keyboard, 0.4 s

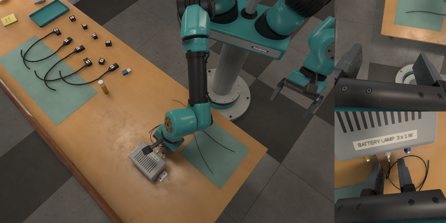R -44 753 225, -33 94 -11, -72 -17 67, 27. L 371 580 305, -27 85 -45, -73 12 67, 94. Camera 797, -3 90 44, 100 4 0

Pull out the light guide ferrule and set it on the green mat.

R> a1 f10 i1 x4
